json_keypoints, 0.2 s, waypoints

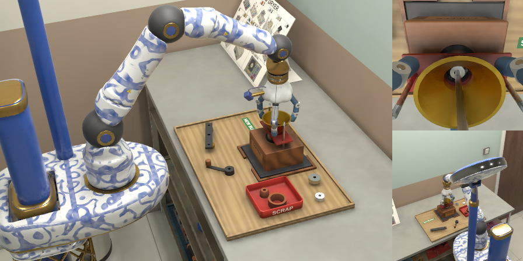R 570 -2 152, 2 5 -100, 50 87 5, 87, tips 0 -52 147, 44 25 147, -44 26 147. Base. Camera -11 -1308 1115, 20 80 -57, 96 -28 -6
{"arm": {"points": [568.2, -7.6, 271.9, 543.9, -48.5, 149.4, 596.9, 44.2, 154.6], "thumb": [0.0, -52.5, 147.1], "index": [44.3, 25.4, 147.1], "middle": [-43.8, 25.7, 147.2]}, "base": [0.0, 0.0, 0.000]}

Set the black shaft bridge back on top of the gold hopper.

{"arm": {"points": [567.8, -7.1, 280.5, 540.5, -54.5, 157.7, 600.6, 50.4, 163.6], "thumb": [0.0, -58.5, 147.0], "index": [50.5, 29.7, 147.0], "middle": [-51.0, 28.8, 147.0]}, "base": [0.5, 0.2, 0.000]}
